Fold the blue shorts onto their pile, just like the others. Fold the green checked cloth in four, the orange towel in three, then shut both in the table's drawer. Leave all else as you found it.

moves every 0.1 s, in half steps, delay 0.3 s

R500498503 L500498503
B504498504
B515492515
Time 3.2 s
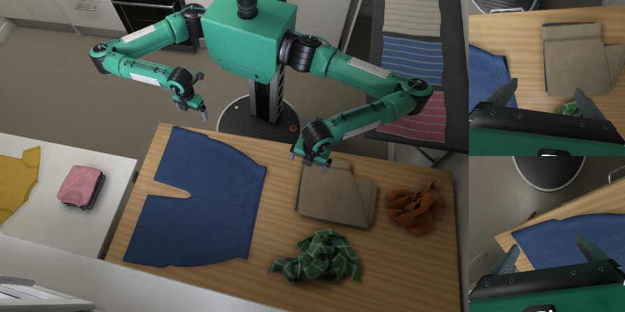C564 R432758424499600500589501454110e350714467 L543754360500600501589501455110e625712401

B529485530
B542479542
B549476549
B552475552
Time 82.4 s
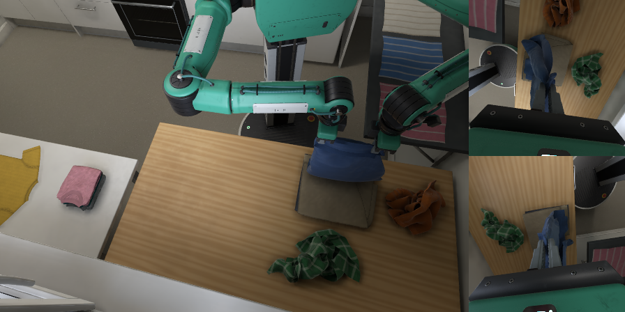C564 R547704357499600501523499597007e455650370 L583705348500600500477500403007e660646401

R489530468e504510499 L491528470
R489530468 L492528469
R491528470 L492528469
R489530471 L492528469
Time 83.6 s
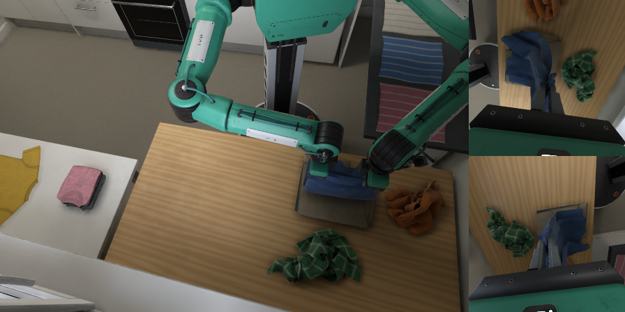C564 R542721339500600501523499597007e455658370 L579721330500600500477500403007e647655393

hold
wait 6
R500488510 L501488509e499488498
R501478519 L503478518
R504466529498502501500e497480500 L504466526
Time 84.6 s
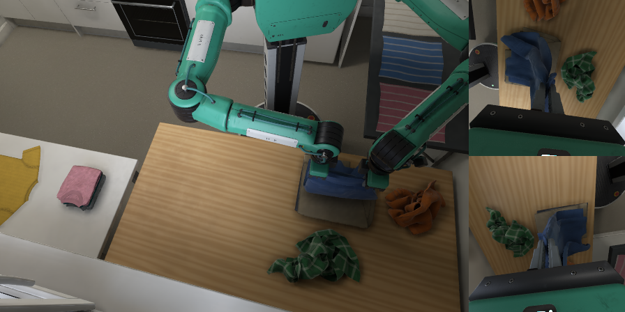C564 R542721339500600501523499597007e455658370 L579721330500600500477500403007e647655393

R506458535 L507458534
R505454541 L506454540
R504450544499500498500 L504452544
R504448544 L502448543
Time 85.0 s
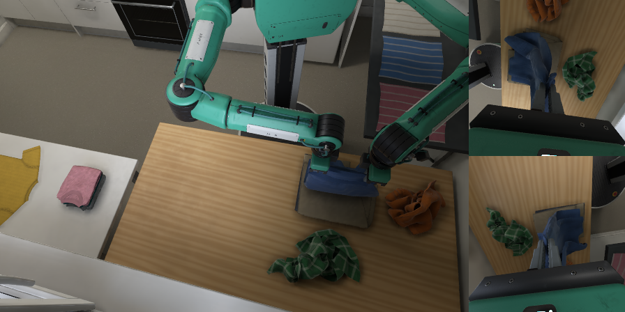C564 R543716343500600500523500597007e454656370 L579717333500600500477500403007e649652394

R500448542 L502448543
R500448542 L500450544
R500448542 L498448546
R499448540 L498448546
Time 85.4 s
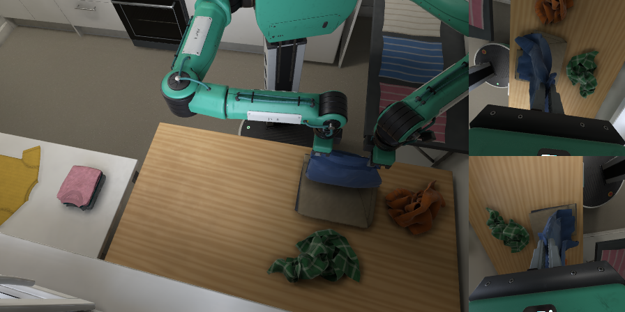C564 R544706351500600499523501597007e453652370 L580707341500600500477500403007e654648397

R496450540e497470502 L495450545
R492452537500498500500 L492450547500498500500
R488452538 L488450545500496500500
R482454537500496500500 L484454546500496500500e501476504
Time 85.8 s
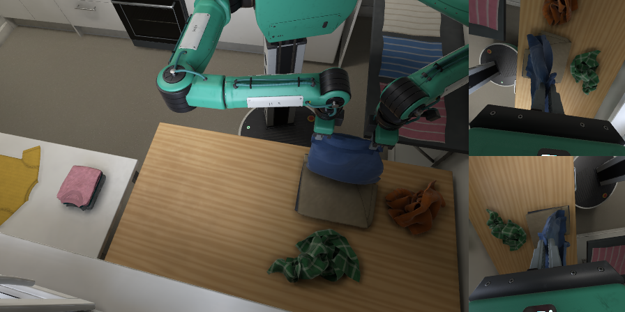C564 R544696359500600499523501597007e452647371 L580697350500600500477500403007e658643400

R480454537500492500500 L479456547502494499500e497472502
R474456536501490502500 L475454548500490500500e493472500
R473456534501490502500 L474456546500490500500e492476499
R473462531500490500500 L476462542500490500500e494480499
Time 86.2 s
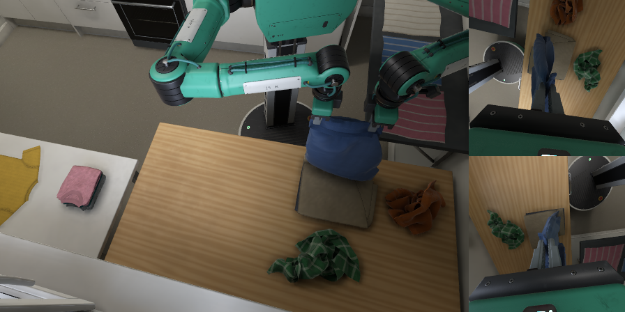C564 R541686366500600499520501598007e449641372 L578687359500600499480499402007e660638402

R477468526500492500500 L478468538503492500500e490484497
R481476521500494500500 L483474527500494500500e493488497
R488482514500496500500 L487482519500496500500e493490497
R493490507 L494490512
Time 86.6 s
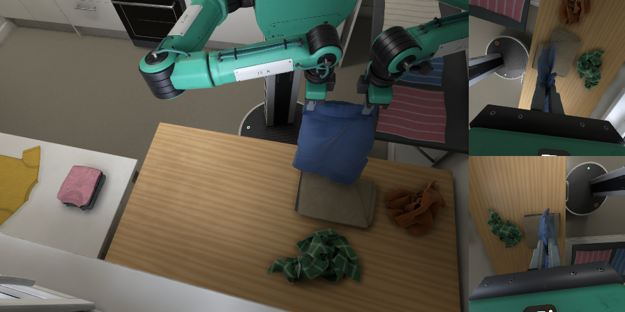C564 R536678373500600499513501599007e445636374 L573679368500600499487500401007e659632402

hold
R500498503
hold
hold
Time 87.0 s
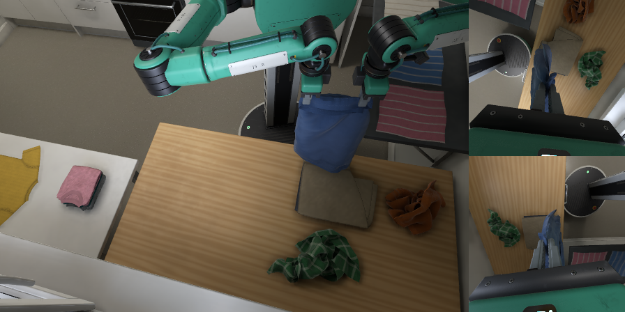C564 R534675375500600499510501599007e442635375 L571676371500600500490500401007e657630402

hold
R498498504 L498496504
hold
R498498504
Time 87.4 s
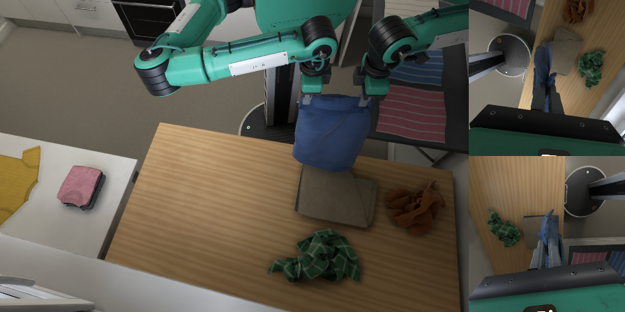C564 R534675375500600499510501599007e442635375 L571676371500600500490500401007e657630402

L500498503500498500500
hold
hold
hold
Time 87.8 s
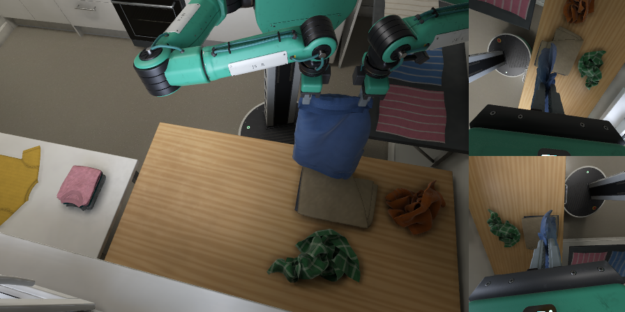C564 R533675375500600499510501599007e442635375 L570676371500600500490500401007e657630402

hold
hold
hold
hold
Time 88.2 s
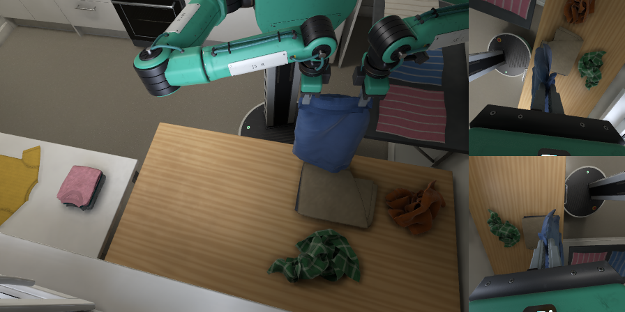C564 R533675375500600499510501599007e442635375 L570676371500600500491500400007e657630402

hold
hold
hold
hold
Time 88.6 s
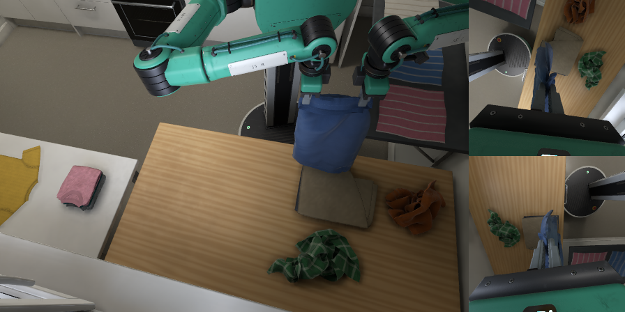C564 R533675375500600499510501599007e442635375 L570676371500600500491500400007e657630402

hold
hold
hold
hold
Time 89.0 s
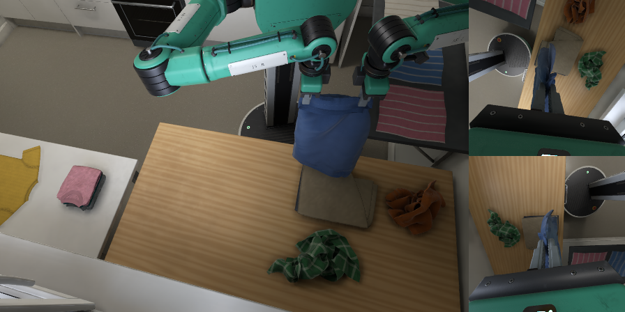C564 R533675375500600499510501599007e442635375 L570676371500600500491500400007e657630402

hold
hold
hold
hold
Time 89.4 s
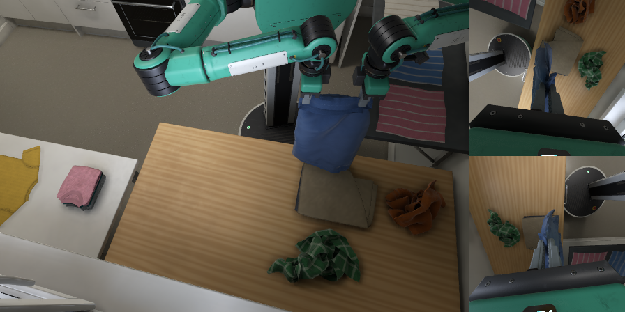C564 R533675375500600499510501599007e442635375 L570676371500600500491500400007e657630402

hold
hold
hold
hold
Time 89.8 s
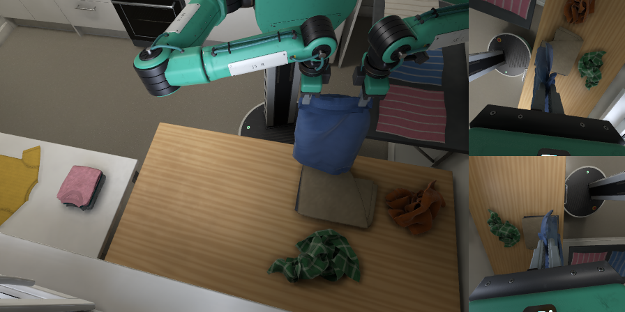C564 R533675375500600499510501599007e442635375 L570676371500600500491500400007e657630402

hold
hold
hold
hold
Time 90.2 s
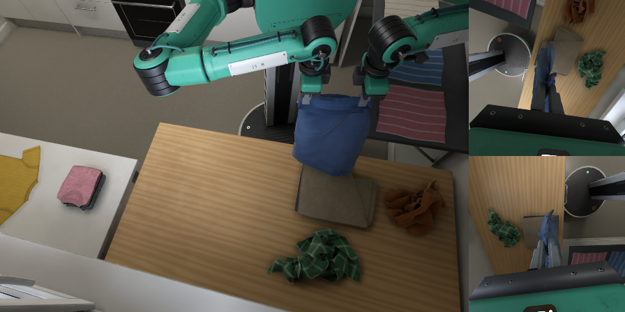C564 R533675375500600499510501599007e442635375 L570676371500600500491500400007e657630402

hold
hold
hold
hold
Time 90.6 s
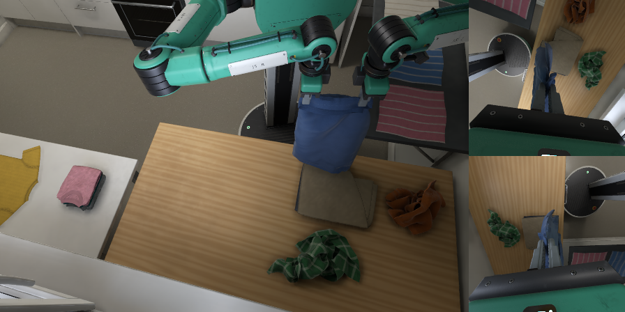C564 R533675375500600499510501599007e442635375 L570676371500600500491500400007e657630402

hold
hold
hold
hold
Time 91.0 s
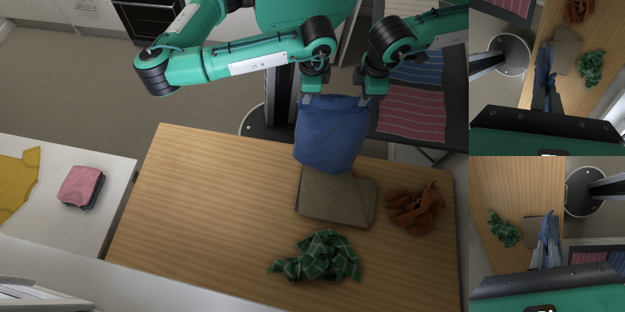C564 R533675375500600499510501599007e442635375 L570676371500600500491500400007e657630402

hold
hold
hold
hold
